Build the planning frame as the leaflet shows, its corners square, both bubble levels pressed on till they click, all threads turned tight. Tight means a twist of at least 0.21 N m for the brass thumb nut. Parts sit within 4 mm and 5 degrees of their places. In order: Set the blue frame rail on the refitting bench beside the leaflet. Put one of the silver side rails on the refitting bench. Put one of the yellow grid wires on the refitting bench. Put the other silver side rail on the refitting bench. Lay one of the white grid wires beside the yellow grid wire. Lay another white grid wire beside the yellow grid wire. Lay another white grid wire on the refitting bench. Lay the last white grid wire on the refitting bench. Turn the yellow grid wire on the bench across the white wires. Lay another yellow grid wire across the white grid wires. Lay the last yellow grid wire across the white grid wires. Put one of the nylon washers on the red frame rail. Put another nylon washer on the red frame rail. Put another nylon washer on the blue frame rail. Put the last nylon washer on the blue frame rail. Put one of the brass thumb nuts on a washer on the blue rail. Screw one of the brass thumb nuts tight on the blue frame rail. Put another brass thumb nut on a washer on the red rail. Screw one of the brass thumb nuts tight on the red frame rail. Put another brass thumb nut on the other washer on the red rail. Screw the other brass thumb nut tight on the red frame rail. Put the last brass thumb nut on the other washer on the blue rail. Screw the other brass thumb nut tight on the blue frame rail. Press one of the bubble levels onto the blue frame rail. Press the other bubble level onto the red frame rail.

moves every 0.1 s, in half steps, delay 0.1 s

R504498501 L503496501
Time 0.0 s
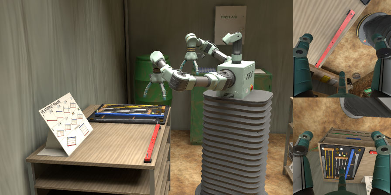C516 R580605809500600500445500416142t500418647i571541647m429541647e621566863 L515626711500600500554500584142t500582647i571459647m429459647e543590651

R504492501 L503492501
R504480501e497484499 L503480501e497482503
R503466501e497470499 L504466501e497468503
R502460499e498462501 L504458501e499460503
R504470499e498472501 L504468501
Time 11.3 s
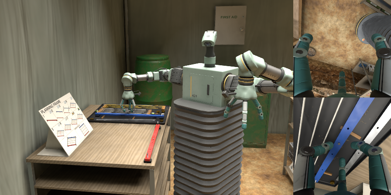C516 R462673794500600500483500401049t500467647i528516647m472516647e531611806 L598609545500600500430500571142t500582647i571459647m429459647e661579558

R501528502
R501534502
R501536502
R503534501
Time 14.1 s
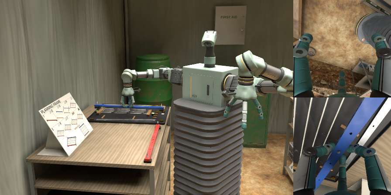C516 R462666794500600500483500401026t500473647i515510644m485510644e531607807 L598609545500600500430500571142t500582647i571459647m429459647e661579558

hold
hold
Ri495492496m505492496
hold
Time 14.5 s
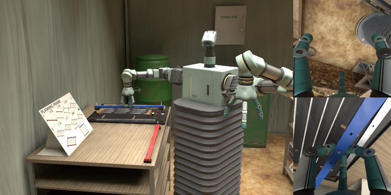C516 R462666794500600500483500401023t500474647i512511643m489511643e531607807 L598609545500600500430500571142t500582647i571459647m429459647e661579558

R504494501
Rt500514494i497491497m503492497
hold
hold
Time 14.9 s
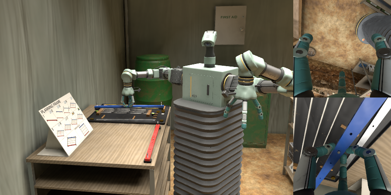C516 R462666794500600500483500401022t500474647i512510643m489511643e531607807 L598609545500600500430500571142t500582647i571459647m429459647e661579558

R508494474502490499500m502491497
R513494443503478501500
R519494403503464501500i494493496m505494496
R521494377501452502500e477502495
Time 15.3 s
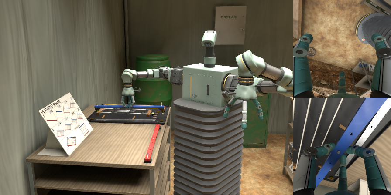C516 R463666791500600500487500401022t500473647i512510643m488510643e531607807 L598609545500600500430500571142t500582647i571459647m429459647e661579558

R521494357501442502500e459502490
R515494344501438502500i497492497e436500483
R505494339501434502500e412496474
R491494337501434502500e386490461
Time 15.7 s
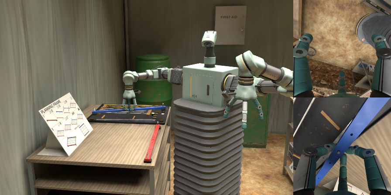C516 R465666770499600501516501401022t500474647i511511643m489510642e526607806 L598609545500600500430500571142t500582647i571459647m429459647e661579558

R474494340501432502500e370488448 L503498501
R458494345501434502500
R441494351501434502500
R427494358499438503500
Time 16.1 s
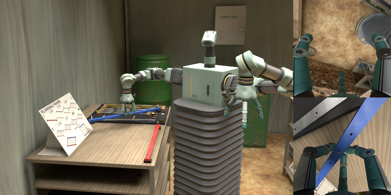C516 R462666744498600501551502414022t500474647i511511643m489510642e507605799 L598609545500600500430500571142t500582647i571459647m429459647e661579558

R412494365499440503500
R402494372499442503500
R394494379499444503500i496492496m503493497
R387494383499446503500
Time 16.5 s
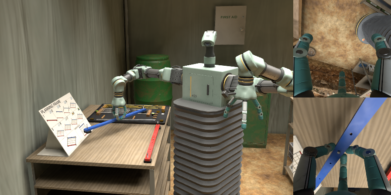C516 R446667719497600500580503440022t500474647i511511643m489511642e479597778 L598609545500600500430500571142t500582647i571459647m429459647e661579558

R380492390499448503500e411468367
R378492395497450505500e420468364
R381500404497454505500e431478365
R390508414497458505500
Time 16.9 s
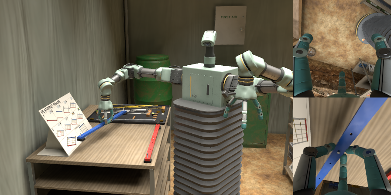C516 R428667703497600499593503462022t500474647i511511643m489510642e468594762 L598609545500600500430500571142t500582647i571459647m429459647e661579558

R413530432499466504500
R435548449499474503500
R462562472
R482566489
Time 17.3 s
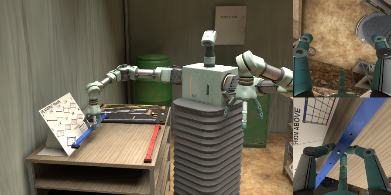C516 R411673690496600497599504484022t500474647i511510643m489510642e460595741 L598610545500600500430500571142t500582647i571459647m429459647e661578559

R496556499499498503500
R501542502i497491497m502493498
R503522501
hold
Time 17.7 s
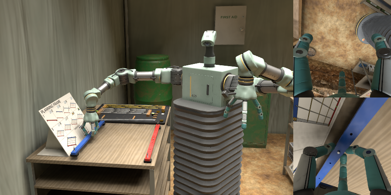C516 R410682689495600497599504486022t500473647i511510643m489510642e459599739 L598609545500600500430500571142t500582647i571459647m429459647e661578559

hold
hold
hold
hold
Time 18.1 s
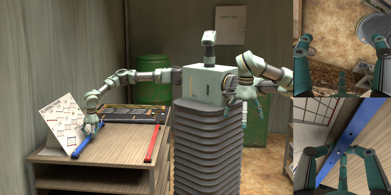C516 R410683689495600496599504486022t500473647i511510643m489510643e459599739 L598609545500600500430500571142t500582647i571459647m429459647e661578559

hold
R503492501
hold
hold
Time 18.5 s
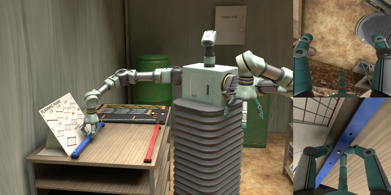C516 R410683689495600497599504486022t500473647i512510643m489510642e459599739 L598609545500600500430500571142t500582647i571459647m429459647e661578559

hold
R503494503
R503496503502500499500
R501498504
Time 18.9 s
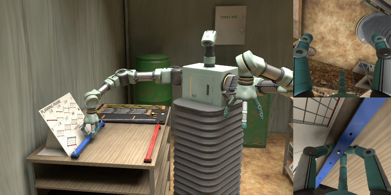C516 R410683689495600497599504486022t500473647i512510643m489510643e459599739 L598609545500600500430500571142t500582647i571459647m429459647e661578559

hold
hold
hold
hold
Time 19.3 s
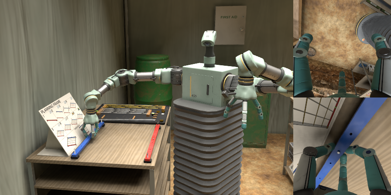C516 R409684690496600497599504486022t500473647i512510643m489510643e459600738 L598609545500600500430500571142t500582647i571459647m429459647e661578559

R504494501501498502500
hold
R504496501
R503498501
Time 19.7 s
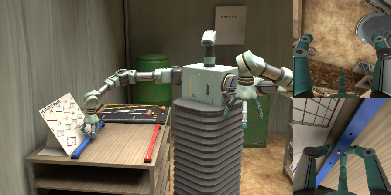C516 R410684690495600498599504487022t500473647i512510643m489510643e459600738 L598609545500600500430500571142t500582647i571459647m429459647e661578559

R503500501
Ri497490496m501492498
hold
hold
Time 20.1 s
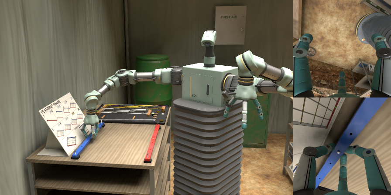C516 R410685690495600498599504487022t500473647i512510643m489510643e459600738 L598609545500600500430500571142t500582647i571459647m429459647e661578559

hold
R504498501t500507497i498495498m501496499
Rt500501500i500500501m501500500
Rt500499500i501501500m499501500
R503496501t500498500i503501500m497502500
Rt500497499i504502500m496502500
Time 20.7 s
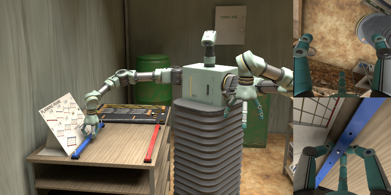C516 R410685690495600498599505487024t500471647i512511643m489511643e459600738 L598609545500600500430500571142t500582647i571459647m429459647e661578559

Rt500496499i508503501m491503501
Rt500498500i510503503m490503503
Rt500501500i509503503m490503503
R503490501i507502502
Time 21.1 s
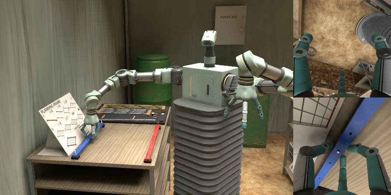C516 R410685690495600498599505487039t500467647i521514645m479514644e459600738 L598609545500600500430500571142t500582647i571459647m429459647e661578558

R503480501i504501501m496501501
R503460503m497500501
R504442505500498500500m498500501
R509430516500492500500
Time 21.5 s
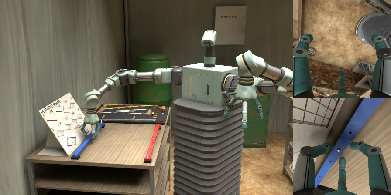C516 R410683690495600498599505487044t500469647i526515646m474515646e459599739 L598609545500600500430500571142t500582647i571459647m429459647e661578558

R519426532500482500500
R533434557502470499500
R546450584502456499500
R558468607504444499500
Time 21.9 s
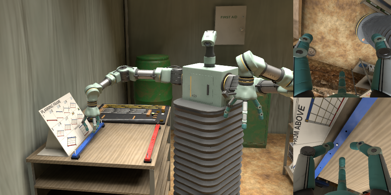C516 R412672694495600497600505494045t500469647i526515646m473515647e461594746 L598610545500600500430500571142t500582647i571459647m429459647e661578558

R565484624504436499500
R570494633504430499500
R574498638504428499500
R576498637504426499500
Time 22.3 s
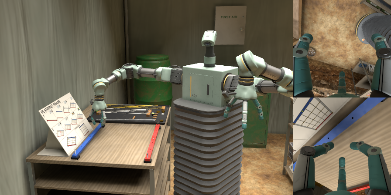C516 R422668712496600498596504527045t500469647i526515646m473515647e470594765 L598609545500600500430500571142t500582647i571459647m429459647e661578559

R576498637504424499500e597540612
R576496637504424499500e603546603
R576498637504424499500
R576498637503426497500
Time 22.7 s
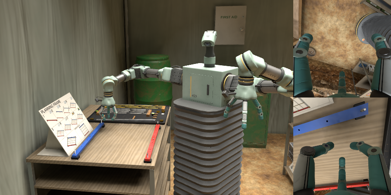C516 R434668734497600498577503564045t500469647i526515646m473515647e485600784 L598609545500600500430500571142t500582647i571459647m429459647e661579558

R576498637503426497500
R574500638503426497500e613504569
R573502634502426499500e609500557
R565508622502434499500e597494546
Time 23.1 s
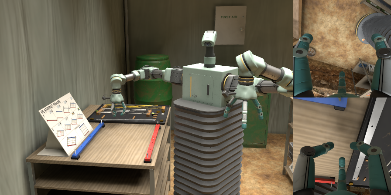C516 R446668756499600499545502589045t500469647i526515646m473515647e504604797 L598609545500600500430500571142t500582647i571459647m429459647e661579558

R556518602502444499500e581490535
R542530577502458499500e553496521
R527536550502472499500e535506512
R516532529502484499500
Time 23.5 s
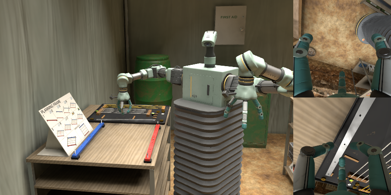C516 R456672775500600499511501599045t500469647i526515646m473515647e520603805 L598609545500600500430500571142t500582647i571459647m429459647e661579558

R509520514500492500500
hold
hold
R502498499
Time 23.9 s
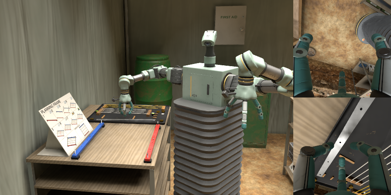C516 R457675777500600500506500600045t500469647i526515646m473515647e521604805 L598609545500600500430500571142t500582647i571459647m429459647e661578558

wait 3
R500498500
hold
R500498500
hold
R502498499
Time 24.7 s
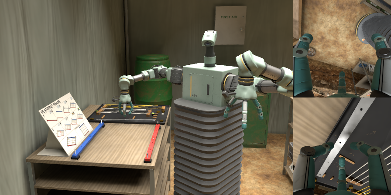C516 R457675777500600499506501600045t500469647i526515646m473515647e521604805 L598609545500600500430500571142t500582647i571459647m429459647e661578558

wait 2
R503508501
R503518501
R503528501
R501534502
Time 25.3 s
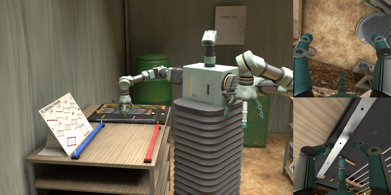C516 R457677777500600499506501600045t500469647i526515646m473515647e521605805 L598609545500600500430500571142t500582647i571459647m429459647e661578558

R501536502
R501536502
R502530499
R503524501e495512497
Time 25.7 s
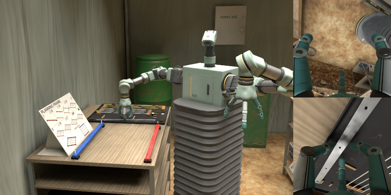C516 R457683777500600499506501600045t500469647i526515646m473515647e520606804 L598609545500600500430500571142t500582647i571459647m429459647e661578558

R502514499e495510497
Re497508499
R502500499500500500500
Rt500504500i497498500m503498500
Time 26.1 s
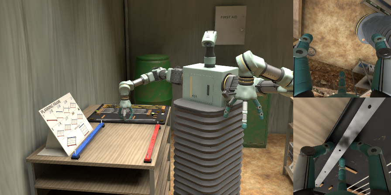C516 R457686777500600500506500600045t500469647i526515646m473515647e520608804 L598609545500600500430500571142t500582647i571459647m429459647e661579558

Rt500510500m504497500
Rt500505500i496498500
Rt500502500i496498500m504498500
Rt500499500i496497500m500499500
Ri496497500
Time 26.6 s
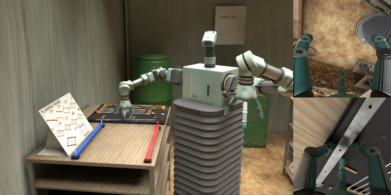C516 R457686777500600500506500600037t500473647i521513647m476514647e519608804 L598609545500600500430500571142t500582647i571459647m429459647e661579558

Rt500503499i498498499m503498499
Rt500509497i492495496m510495496
Rt500514495i486491493m515491493
Rt500515494i486490492m514490493
R503496501t500515494i490490494m509491495
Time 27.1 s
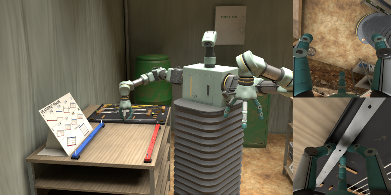C516 R457686777500600499506501600027t500475647i515512644m484512644e519608804 L598609545500600500430500571142t500582647i571459647m429459647e661579558

R503490501i495490496m505491497
R503478501i496490497
R501460502m503490497
R501440502i492492495m508492495e503480503
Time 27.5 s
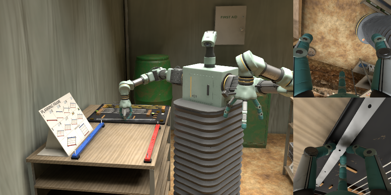C516 R457685777500600499506501600025t500475647i513511644m486512644e520608804 L598609545500600500430500571142t500582647i571459647m429459647e661579558

R502422499e506474504
R502414499e506470504
R502416499e503470503
R503428501i495491496m505492496
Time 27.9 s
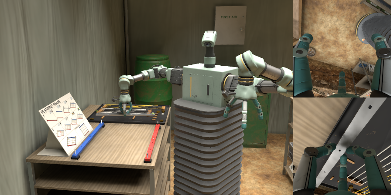C516 R457674777500600500506500600023t500475647i511512643m488512643e521604805 L598609545500600500430500571142t500582647i571459647m429459647e661579558

R502452499
hold
R502488499
hold
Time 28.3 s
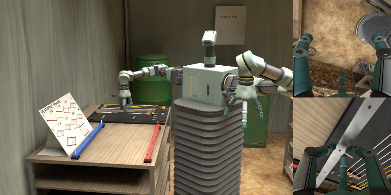C516 R457666777500600500506500600023t500475647i511512643m488512643e521600805 L598609545500600500430500571142t500582647i571459647m429459647e661579558

Ri496490496m504491497
hold
hold
R503496501
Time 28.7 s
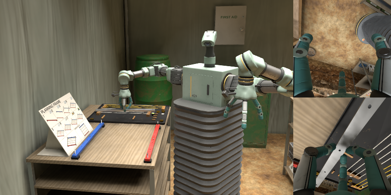C516 R457666777500600500506500600023t500475647i511512643m488512643e521600805 L598609545500600500430500571142t500582647i571459647m429459647e661579558

hold
hold
R503496501 B497497495
B489489481
Ri496489497m504490497 B478479462
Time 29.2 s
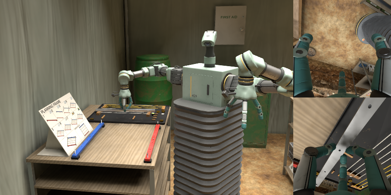C516 R457666778500600500506500600023t500475647i511511643m488511643e522600806 L598610545500600500430500571142t500582647i571459647m429459647e660579559

Ri494492496m506492496 B470473448
B468471446
B474475455
B485485473
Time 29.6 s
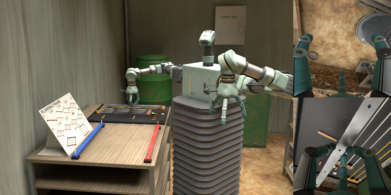C516 R471667809500600499519500598023t500475647i511512643m488511643e539600828 L581609561500600500440500580142t500582647i571459647m429459647e645578565

hold
hold
hold
hold
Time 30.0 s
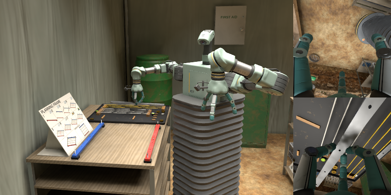C516 R477666820500600499523501597022t500475647i511512643m488512643e546600836 L575609566500600500443500582142t500582647i571459647m429459647e640579568

R502504514
hold
hold
hold
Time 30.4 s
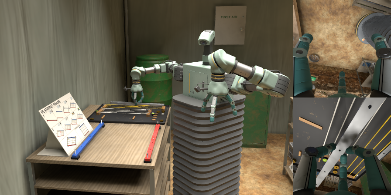C516 R477666820500600499523501597022t500475647i511512643m488512643e546600835 L575609566500600500443500582142t500582647i571459647m429459647e639579568

hold
hold
hold
hold
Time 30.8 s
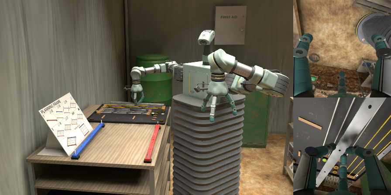C516 R477666819500600500523500597022t500475647i511512643m488512643e545600836 L575610565500600500443500582142t500582647i571459647m429459647e639579568

R501496497
R498496475
R495496445498498501500
R489496409498496501500
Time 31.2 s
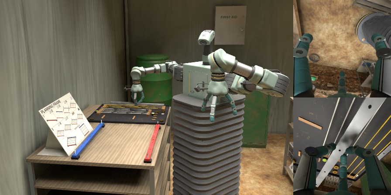C516 R477666819500600499523500597022t500475647i511512643m488512643e545600836 L575609566500600500443500582142t500582647i571459647m429459647e639579568

R487494380498494501500e444514489
R482494359498494501500
R480494347496494501500
R481494342496494499500
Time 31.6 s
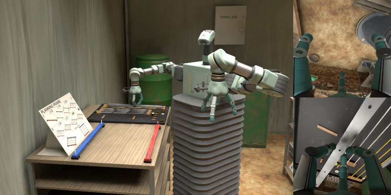C516 R475666802500600499521501598022t500475647i511512643m488512643e537602834 L575609566500600500443500582142t500582647i571459647m429459647e639578568

R482496340496494499500
R481494338496494499500
R482496340496494501500
R482500348496494501500
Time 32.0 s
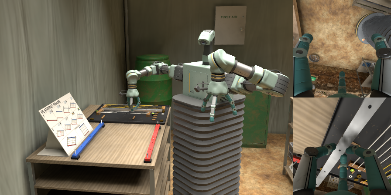C516 R470666773500600497517503598022t500475647i511512643m488512643e514600826 L575609566500600500443500582142t500582647i571459647m429459647e639578568

R485506362496496501500
R489514388496496499500i495491496
R492522416
R497524451
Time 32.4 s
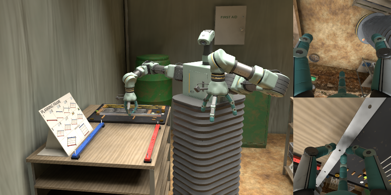C516 R467668753500600496515504599022t500475647i511512643m488512643e500597817 L575609566500600500443500582142t500582647i571459647m429459647e639578568

R498524475
hold
R501506497
hold
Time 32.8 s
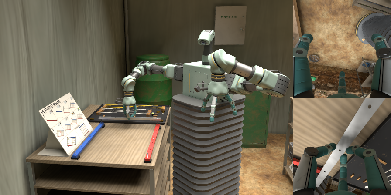C516 R467672746501600495514505599022t500475647i511512643m488512643e494597812 L575609566500600500443500582142t500582647i571459647m429459647e639579568

hold
hold
R501496502
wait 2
R501498502501498502500
hold
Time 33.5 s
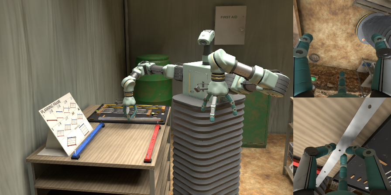C516 R466673746500600495514505599022t500475647i511512643m488512643e494597812 L575609566500600500443500582142t500582647i571459647m429459647e639578568

R500500500
R500498500499500503500
hold
hold
